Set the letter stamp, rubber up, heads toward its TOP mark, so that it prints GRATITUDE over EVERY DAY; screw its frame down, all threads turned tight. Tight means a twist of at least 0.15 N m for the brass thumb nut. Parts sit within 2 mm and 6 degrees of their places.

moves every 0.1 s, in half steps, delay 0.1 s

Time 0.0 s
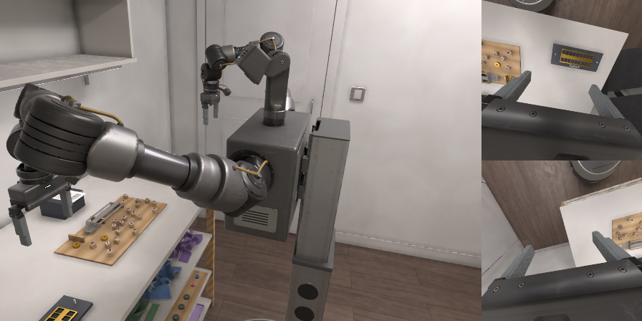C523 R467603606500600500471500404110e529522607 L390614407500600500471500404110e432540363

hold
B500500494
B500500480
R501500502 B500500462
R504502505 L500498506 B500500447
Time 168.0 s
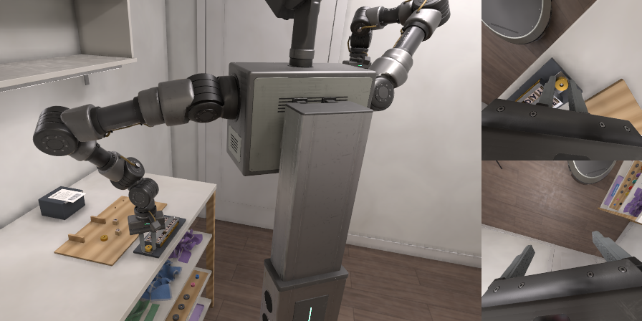C523 R617563594500600500405500470110e652481543 L427678472500600500404500471024e383566447

L500500500500618500500
L500500500500620500500
L500500500500620500500
L500500500500610500514
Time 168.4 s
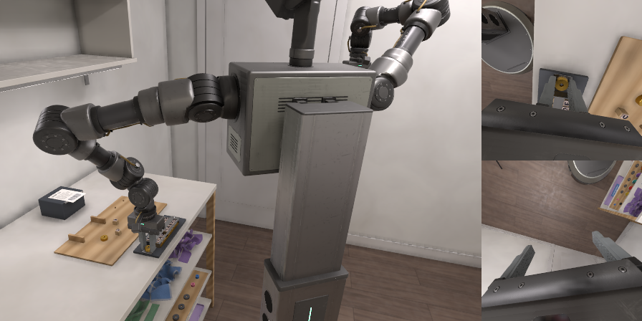C523 R617563594500600500405500470110e652481543 L426678472500600500412500548024e383566447

L500500500500558500506
L500500500500496500500
L500500500500436500500
L500500500500400500500e501500507
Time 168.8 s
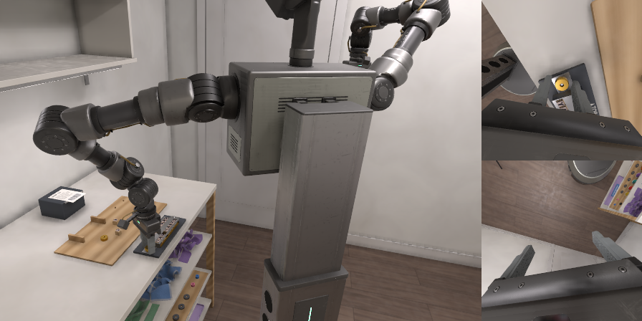C523 R617563594500600500405500470110e652481543 L426678472500600500428500569030e383566447

L500500500500384500500
L501500502500380500500
L500500500500380500500
L500500500500388500485
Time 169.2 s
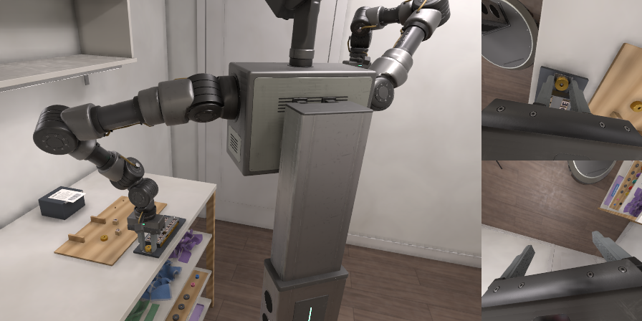C523 R617563594500600500405500470110e652481543 L426678472500600500400500498030e383566448

L500500500500440500500
L500500500500504500500
L500500500500564500500
L500500500500600500500
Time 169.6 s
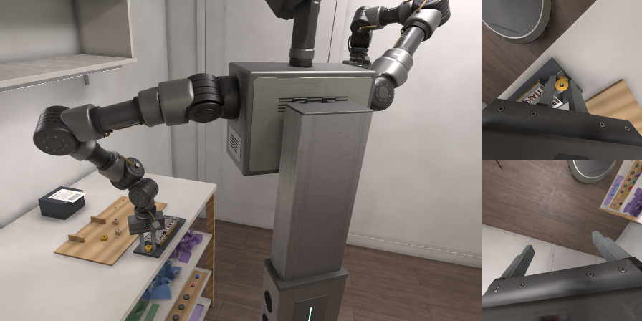C523 R617562594500600500405500470110e652481543 L426678472500600500404500470024e383567447

L500500500500618500500
L500500500500622500500e498496507
L500500500500622500500
L500500500500610500515
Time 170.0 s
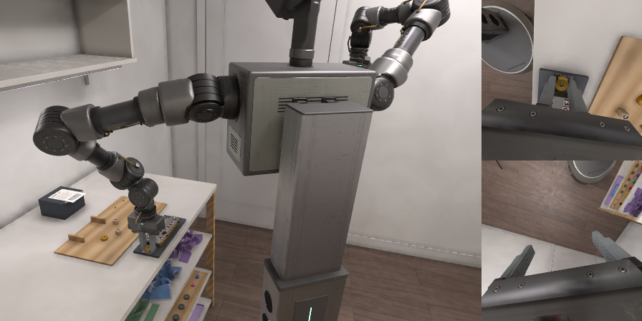C523 R617562594500600500405500470110e652481543 L426678472500600500412500548024e383566448

L500500500500558500506
L500500500500496500500
L500500500500436500500
L500500500500400500500
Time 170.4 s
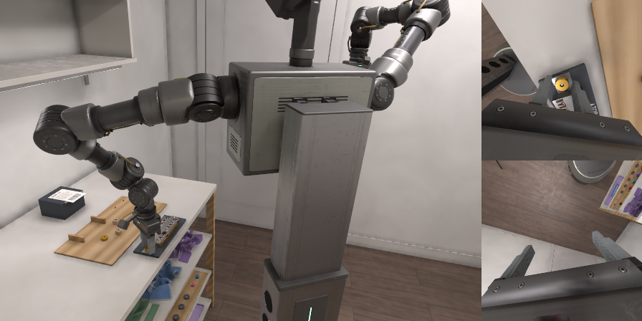C523 R617563594500600500405500470110e653481543 L426678472500600500429500570030e383566448

L502500499500382500500
L500498500500380500500
L500498500500380500500e498498501
L500500500500390500485
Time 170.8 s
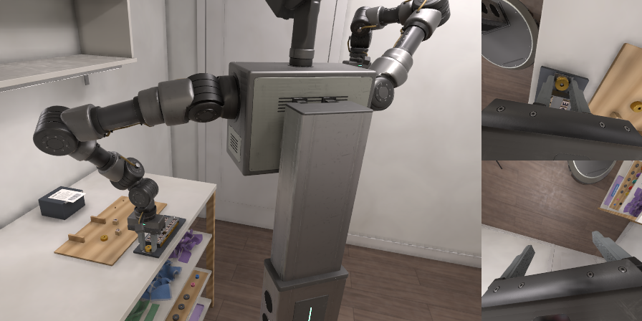C523 R617563594500600500405500470110e652481543 L426678472500600500400500497030e383566447

L500500500500442500500
L500500500500504500500
L500500500500564500500
L500500500500600500500
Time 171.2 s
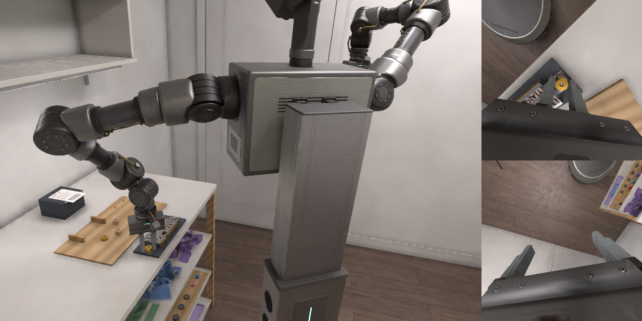C523 R617563594500600500405500470110e652481543 L426678472500600500404500471024e383567447

L500500500500616500500
L500500500500620500500e500498506
L500500500500620500500
L500500500500610500515
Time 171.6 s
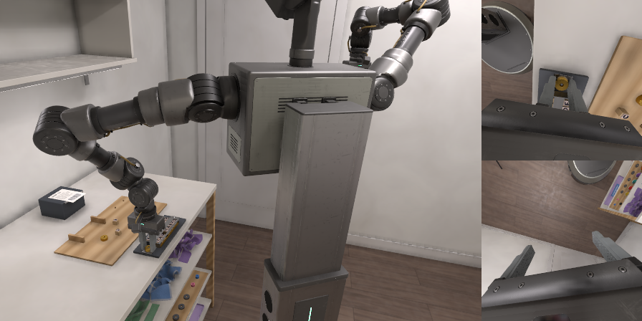C523 R617562594500600500405500470110e652481543 L426678472500600500412500548024e383566448

L500500500500558500505
L500500500500496500500
L500500500500436500500
L500500500500400500500
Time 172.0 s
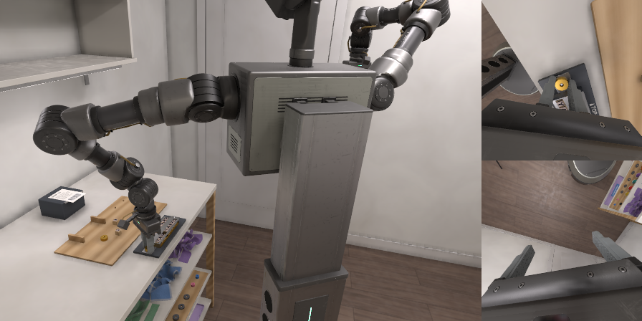C523 R617563594500600500405500470110e652481543 L426678472500600500428500570026e383566448

L500500500500382500500
L500498500500380500500e500498503
L502500499500380500500
L500500500500390500486
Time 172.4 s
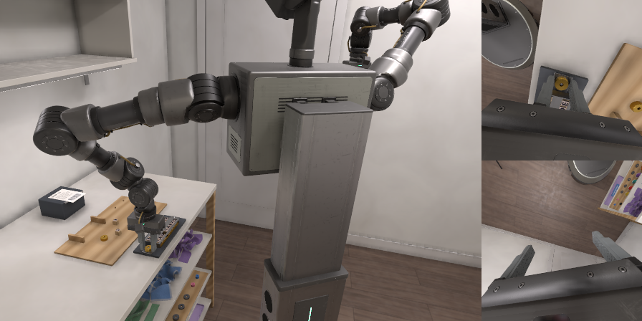C523 R617562594500600500405500470110e653481543 L426678472500600500400500497029e383566448

L500500500500442500500
L500500500500504500500
L500500500500564500500
L500500500499600498500
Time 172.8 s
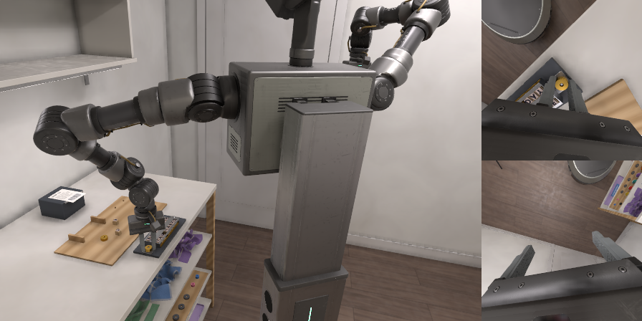C523 R617563594500600500405500470110e653481543 L426678472500600500404500471023e383567447

L500500500500618500500
L500500500500620500500e497496503
L500500500500620500500
L500500500500614500500
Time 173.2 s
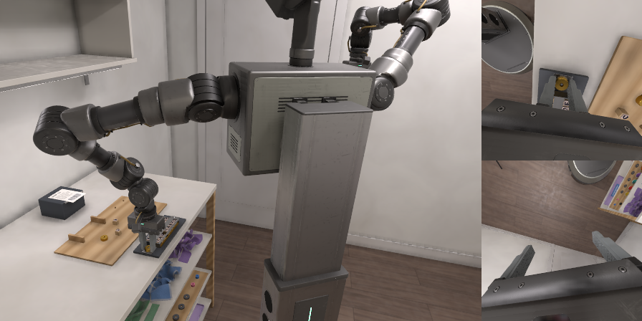C523 R617563594500600500405500470110e652481543 L426678472500600500412500548023e383566448

L500500500500574500500
L500500500500532500500
hold
hold
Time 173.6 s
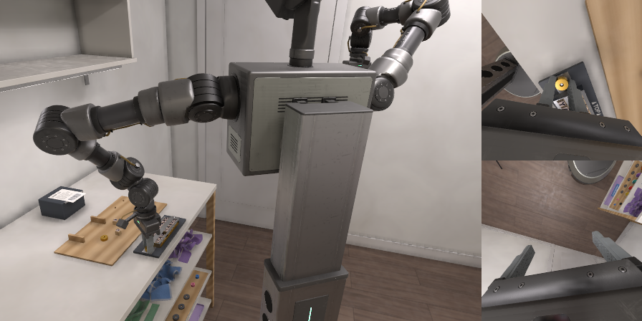C523 R617562594500600500405500470110e652481543 L426678472500600500441500581023e383566448

L500500500500482500515
L500500500500462500506
L500500500500428500500
L500500500500400500500
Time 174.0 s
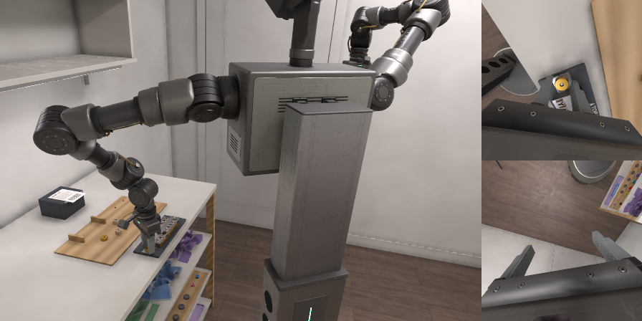C523 R617563594500600500405500470110e652481543 L426678472500600500428500570030e383566447

L500498500500382500500e500498503
L502498499500382500500
L500500500500380500500
L502502499500390500486
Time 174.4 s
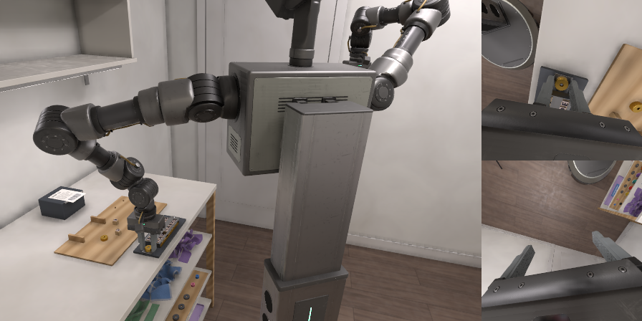C523 R617562594500600500405500470110e652481543 L426678472500600500400500497029e383566448

L500500500500442500500
L500500500500506500500
L500500500499564498500
L500500500500600500500
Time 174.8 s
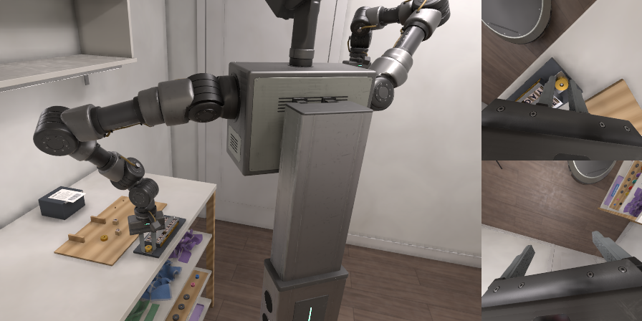C523 R617563594500600500405500470110e652481543 L426678472500600500404500471024e383567447

L500498500500618500500e498496504
L500498500500620500500
L500498500500620500500
L500498500500610500514
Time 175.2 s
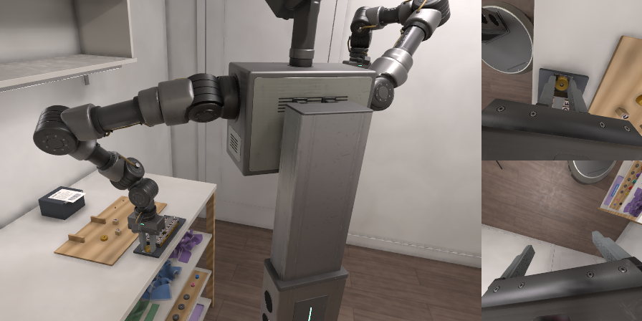C523 R617563594500600500405500470110e652481543 L426678472500600500412500548024e383566448

L500498500500558500505
L500498500500496500500
L500500500500436500500
L500500500500400500500
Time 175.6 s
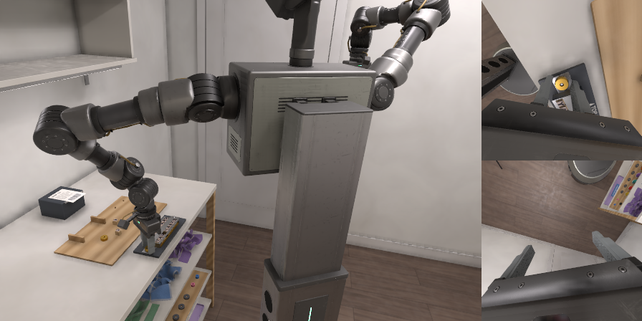C523 R617563594500600500405500470110e652481543 L426678472500600500429500570029e383566447

L500500500500382500500e498498504
L502500499500380500500
L500500500500380500500
L500500500500388500486
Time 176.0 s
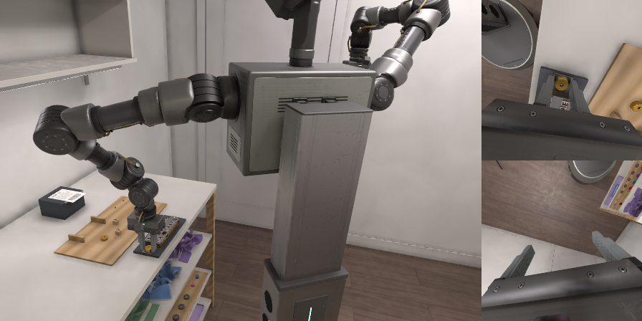C523 R617563594500600500405500470110e652481543 L426678472500600500400500497029e383566448

L499500498500442500500
L500500500500506500500
L500500500500566500500
L500500500500600500500
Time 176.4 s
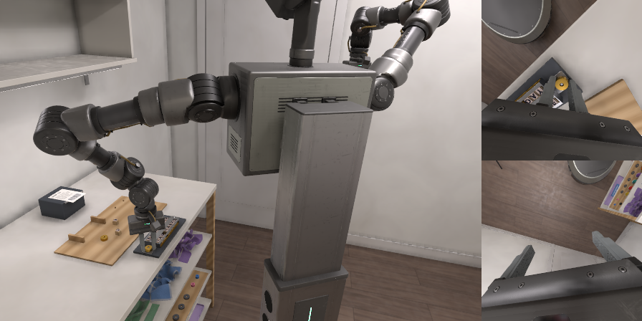C523 R617563594500600500405500470110e652481543 L426678472500600500404500471024e383567447

L500500500500616500500
L500500500500620500500e498496507
L500500500500620500500
L500500500500610500514
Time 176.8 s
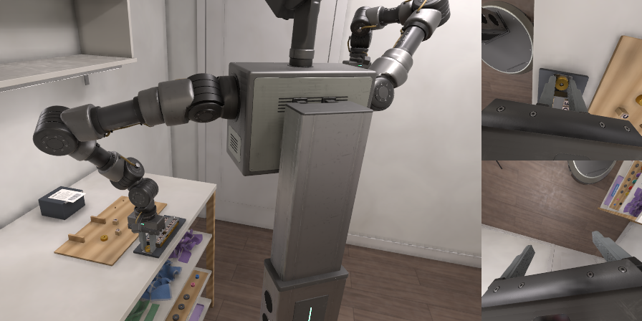C523 R617562594500600500405500470110e652481543 L426678472500600500412500548023e383566448

L500500500500558500506
L500500500500496500500
L500500500500436500500
L500500500500400500500
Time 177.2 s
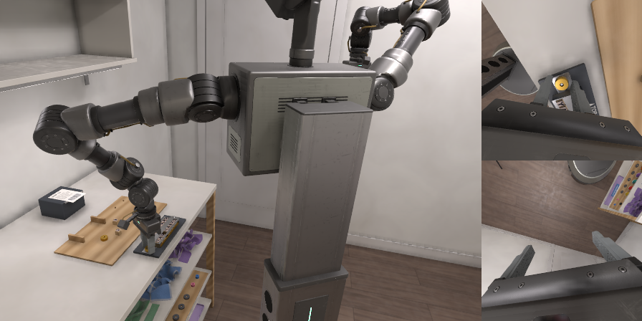C523 R617563594500600500405500470110e652481543 L426678472500600500428500570031e383566448

L500500500500382500500
L502500499500380500500
L500500500500382500500
L502500499499390498486e498498504
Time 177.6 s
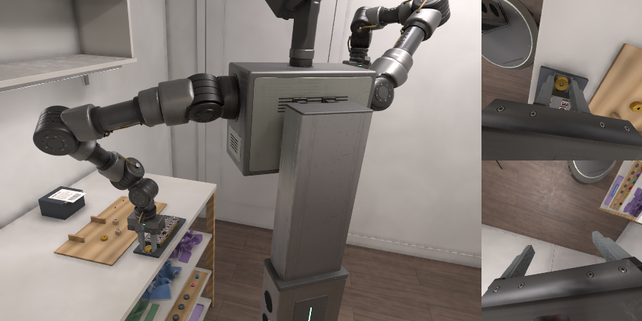C523 R617563594500600500405500470110e652481543 L426678472500600500400500498029e383567447

L500498500500442500500
L500498500500504500500
L500498500500564500500
L500498500500600500500
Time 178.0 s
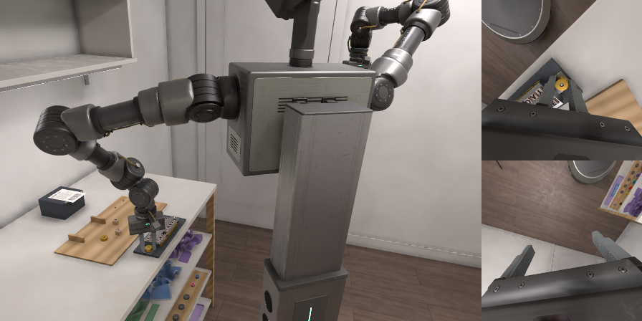C523 R617563594500600500405500470110e652481543 L426678472500600500404500471024e383567448

L500498500500618500500
L500498500500620500500
L500498500500618500500
L500498500500610500514e499496508
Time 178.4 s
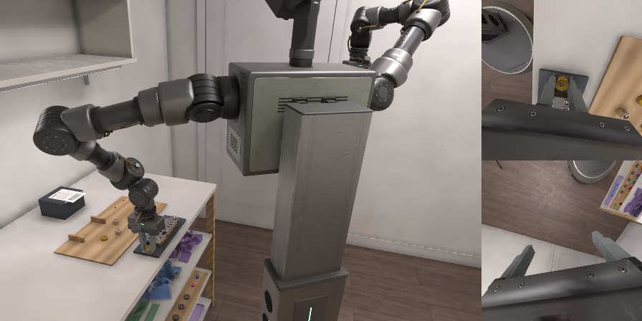C523 R617562594500600500405500470110e652481543 L426678472500600500412500548024e383567447

L500498500500558500505
L500498500500496500500
L502500499500436500500
L502500499500402500500
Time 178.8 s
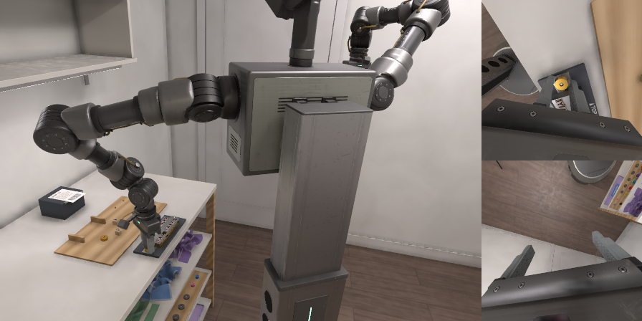C523 R617563594500600500405500470110e652481543 L426678472500600500428500569029e383566448

L502500499500384500500
L500500500500380500500
L500500500500378500500
L498500501500390500486
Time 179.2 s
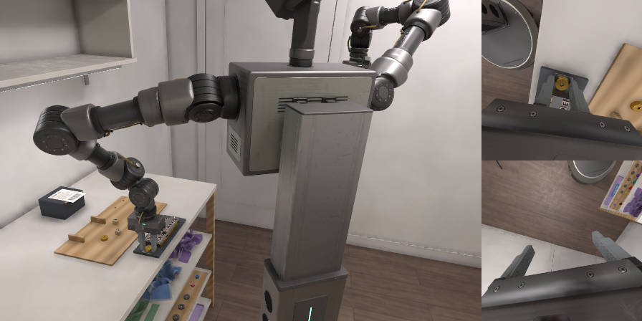C523 R617563594500600500405500470110e652481543 L427678471500600500400500498029e383567447

L500500500500442500500
L500500500500506500500
L500500500500564500500
L500500500500600500500e498496504
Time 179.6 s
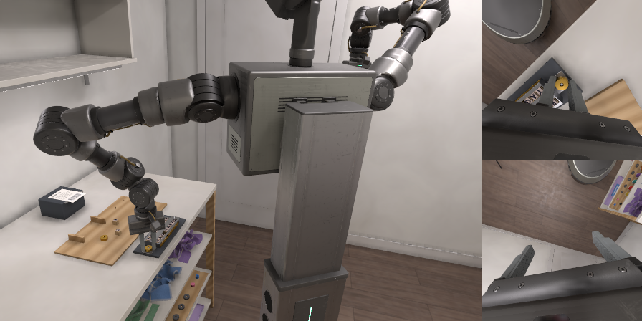C523 R617563594500600500405500470110e652481543 L426678472500600500404500471024e383567447

L500500500500618500500
L500500500500622500500
L500500500500620500500
L500500500500610500515
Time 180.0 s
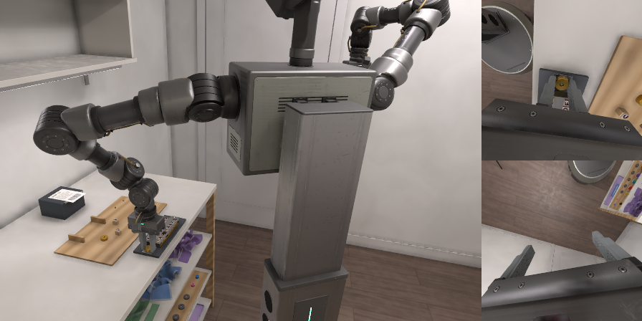C523 R617563594500600500405500470110e653481543 L426678472500600500412500548024e383566447

L500500500500558500506
L500500500500496500500
L500500500500436500500
L502500499499400498500e498498504
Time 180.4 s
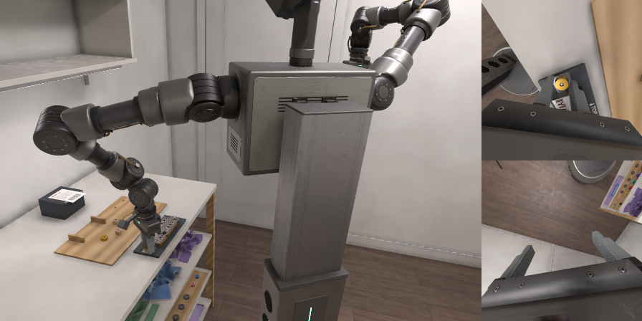C523 R617563594500600500405500470110e653481543 L426678472500600500428500570030e383566447

L502500499499384498500
L500498500500380500500
L499500498500378500500
L500500500500388500485
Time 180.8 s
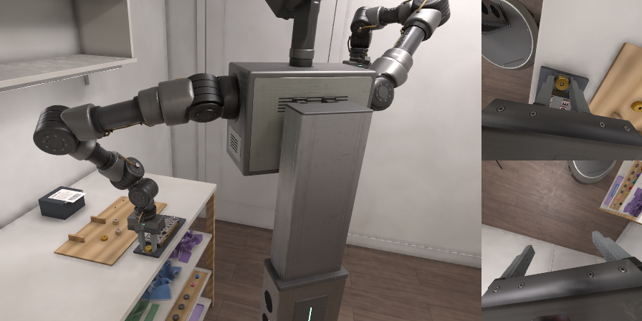C523 R617563594500600500405500470110e652481543 L427678472500600500400500498030e383566447

L500500500500442500500
L500500500500506500500
L500500500500564500500
L500500500500600500500e499498508
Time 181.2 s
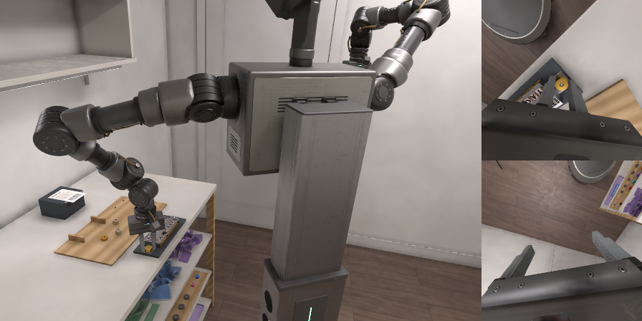C523 R617563594500600500405500470110e652481543 L426678472500600500404500471024e383567447

L500500500500616500500
L500500500500620500500
L500498500500620500500
L500498500500612500500
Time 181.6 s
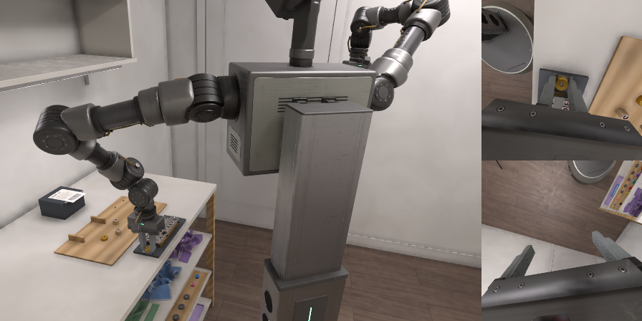C523 R617563594500600500405500470110e652481543 L426678472500600500412500548024e383566448

L500498500500574500500
hold
hold
L502498499500500500500
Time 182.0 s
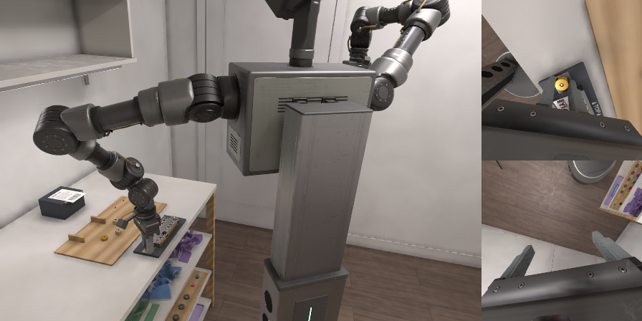C523 R617562594500600500405500470110e652481543 L426678472500600500441500580024e383566448

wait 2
L502498499500484500515
L502498499500462500505
L500498500500428500500
L500500503500400500500
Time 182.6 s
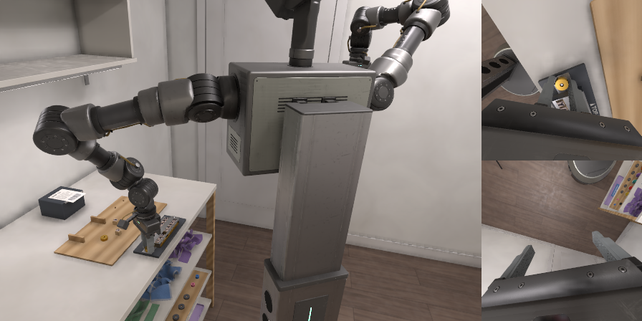C523 R617562594500600500405500470110e652481543 L427678471500600500428500569029e383566447

L500500500500384500500e501500507
L500500500500380500500
L498500501500382500500
L500500500500390500486
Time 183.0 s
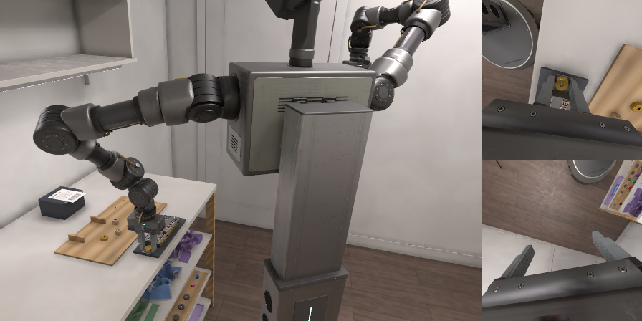C523 R617563594500600500405500470110e652481543 L426678472500600500400500497029e383566448

L502500499500442500500
L502500499500504500500
L500500500500564500500
L500500500500600500500
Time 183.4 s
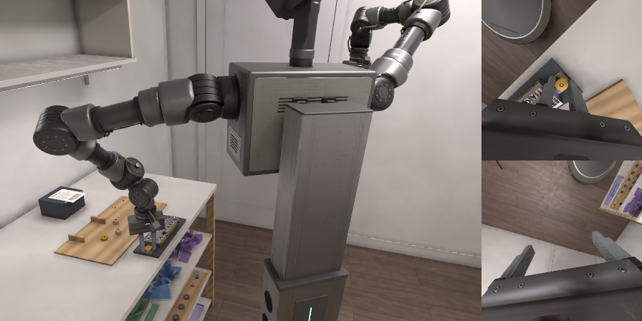C523 R617563594500600500405500470110e652481543 L426678471500600500404500471024e383566447

L500500500500618500500
L501500502500620500500
L501500502500620500500e498498507
L501500502500612500515
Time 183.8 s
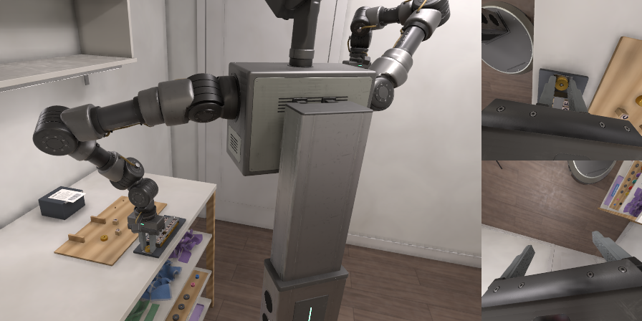C523 R617562594500600500405500470110e652481543 L426678472500600500412500548024e383566448

L501500502500558500506
L503500500500494500500
L500500500500436500500
L499500498500400500500
